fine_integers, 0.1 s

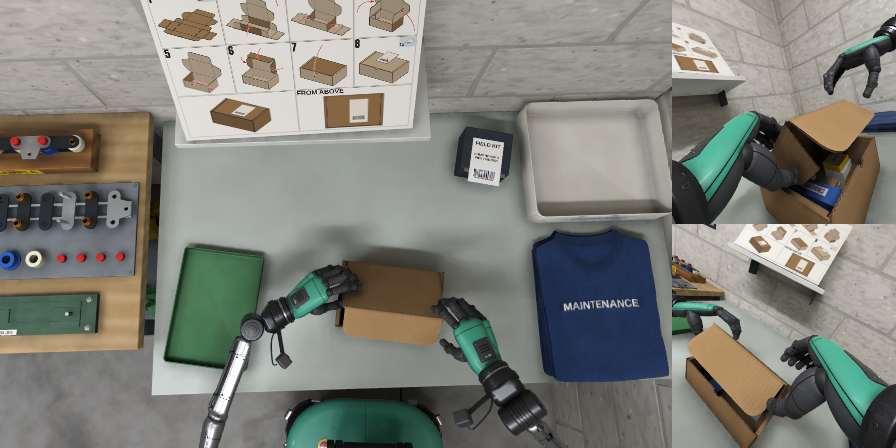R 495 -101 203, 27 36 -89, 89 25 37, 61, tips 15 8 124, 21 85 126, 4 85 125, -12 86 121, -28 87 109. L 557 86 127, 14 -78 -61, -59 43 -68, 46, tips 15 -17 125, 21 -79 126, 4 -78 126, -13 -78 121, -27 -80 109. Base. Camera 494 112 1211, 20 1 -98, 3 -100 0
49456,-10148,20348,17745,24786,7176,6148,1484,850,12427,2095,8471,12566,370,8525,12501,-1230,8579,12149,-2772,8743,10912,55745,8627,12680,9322,-25215,13025,4589,1526,-1732,12453,2114,-7862,12573,396,-7780,12556,-1252,-7760,12144,-2733,-7982,10926,0,0,0

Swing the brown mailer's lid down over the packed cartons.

49186,-8057,20301,18930,24187,5220,6120,1512,837,12424,2093,8489,12566,373,8543,12503,-1224,8546,12139,-2765,8741,10914,55753,8523,12594,9314,-25217,13011,4314,1579,-1848,12451,2103,-7368,12472,397,-7775,12560,-1249,-7778,12147,-2740,-7997,10925,-3,-2,0
